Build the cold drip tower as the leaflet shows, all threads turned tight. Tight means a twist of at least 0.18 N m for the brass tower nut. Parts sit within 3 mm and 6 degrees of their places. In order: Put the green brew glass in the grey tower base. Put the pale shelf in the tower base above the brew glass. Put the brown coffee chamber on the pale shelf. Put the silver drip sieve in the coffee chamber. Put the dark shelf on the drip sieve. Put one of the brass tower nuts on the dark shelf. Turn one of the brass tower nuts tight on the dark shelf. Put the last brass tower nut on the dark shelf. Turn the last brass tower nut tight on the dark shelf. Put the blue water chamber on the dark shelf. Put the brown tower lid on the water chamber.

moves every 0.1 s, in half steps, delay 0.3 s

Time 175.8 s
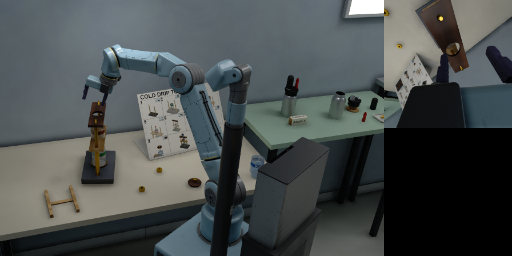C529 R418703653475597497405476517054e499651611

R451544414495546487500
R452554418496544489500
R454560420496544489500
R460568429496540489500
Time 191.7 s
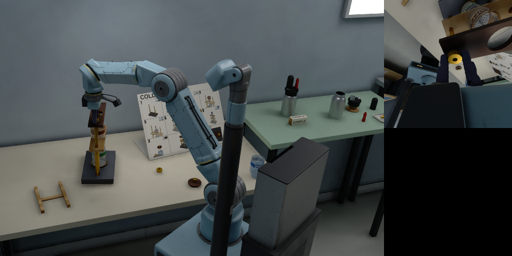C529 R417714642500600500518500598024e487654603

R493508504498610500500
R495508505498610500500
R497508507498614500500
R500508508500614502500
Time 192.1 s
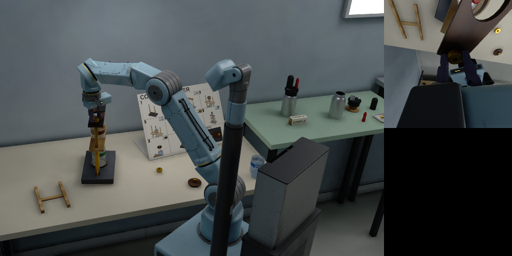C529 R415714643500600500577500563024e484655601

R502508508500614502500
R504508507498614500500
R508508507498616500500
R509506504500616502500
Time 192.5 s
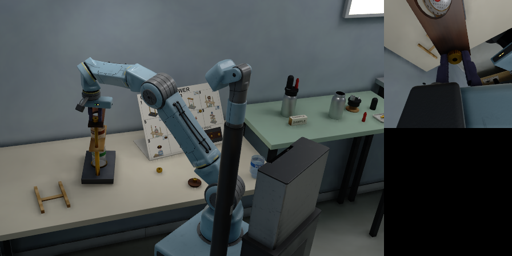C529 R414714646499600500599501485024e480657598

R511506504500616502500
R513506501500614502500
R514506499500614502500
R513506495500614502500
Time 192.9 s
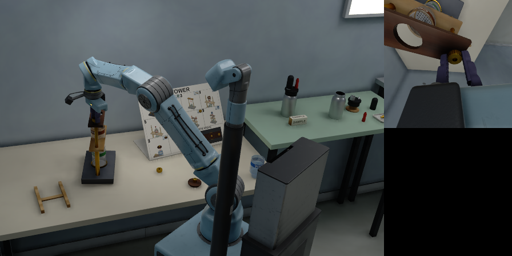C529 R416714648499600500543501410024e476658593

R513506493500614500500
R512506491500612500500
R512506487502612500500
R510506488502596500500
